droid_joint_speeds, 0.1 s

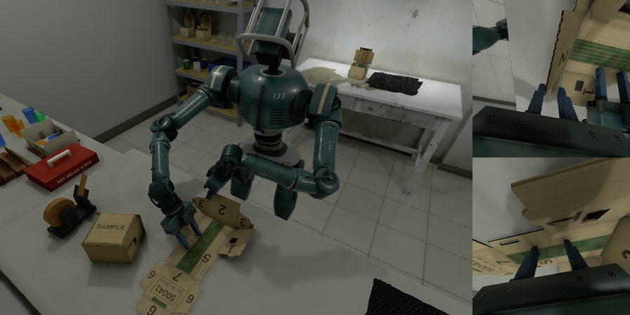R joints 73 20 -80 60 95 -68 -52, 585 -49 18, 3 46 -89, -100 7 -1, 50. L joints 66 15 -66 96 74 -87 -22, 437 -54 95, 0 -38 -93, 100 -8 3, 25. Torso joints 492. Base. Camera 1003 312 782, -71 -34 -62, -43 90 0

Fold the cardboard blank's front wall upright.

[0.00, 0.01, 0.00, 0.02, 0.00, 0.00, 0.01, 0.54, 0.05, -0.19, 0.00, -0.64, 0.08, 0.03, -0.41, 0.87, 0.000, 0.000, 0.000, 0.00]
